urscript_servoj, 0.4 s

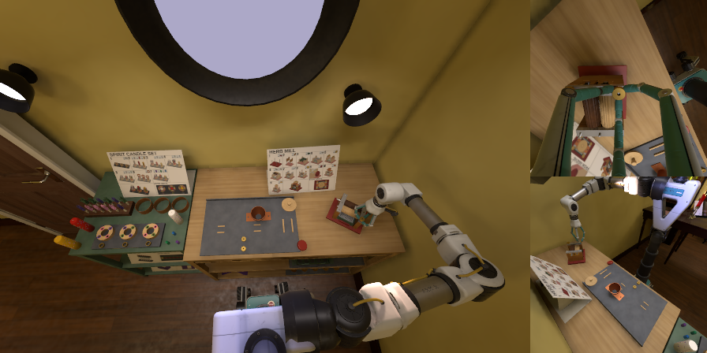R joints 72 85 -91 86 -91 70 67, 417 -551 132, 0 0 -100, -42 91 0, 21, tips 0 -17 199, 15 8 199, -14 8 199. Torso joints 527. Base. Camera 44 -19 1188, 54 -4 -84, -8 -100 -1
servoj([1.2579, 1.4893, -1.5957, 1.5060, -1.5859, 1.2283, 1.1627])
rq_move(225)
set_thumb([0.000, -0.017, 0.199])
set_index([0.015, 0.008, 0.199])
set_middle([-0.014, 0.008, 0.199])
set_torso([0.527])
set_base([0.000, 0.000, 0.0000])

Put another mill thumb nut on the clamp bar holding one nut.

servoj([1.2191, 1.4935, -1.5537, 1.5113, -1.5914, 1.2289, 2.2852])
rq_move(246)
set_thumb([0.000, 0.001, 0.193])
set_index([-0.009, -0.005, 0.189])
set_middle([0.009, -0.007, 0.188])
